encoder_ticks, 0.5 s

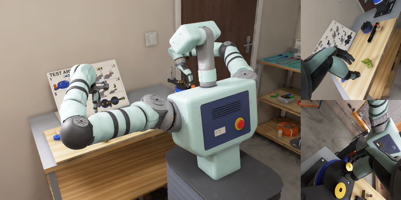R joints 108 58 -90 78 -104 145 -11, 483 -216 157, 0 1 -100, -100 3 0, 31, tips 14 18 104, 18 61 106, 4 61 105. L joints 117 134 -85 135 136 -78 24, 341 360 229, 0 0 -100, -91 42 0, 32, tips 12 -17 105, 20 -62 106, 6 -62 105. Torso joints 193. Base. Camera -638 628 692, 80 -43 -41, -49 -87 -5
3278,2704,1023,2935,869,3695,1924,31,14,18,104,18,61,106,4,61,105,3384,3572,1085,3584,3596,1165,2324,32,12,-17,105,20,-62,106,6,-62,105,193,0,0,2048

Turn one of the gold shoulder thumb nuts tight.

3464,2650,811,3105,718,3618,1392,32,12,16,105,18,60,105,4,61,105,3384,3572,1085,3584,3596,1165,2324,33,12,-16,105,20,-62,106,5,-62,105,193,0,0,2048
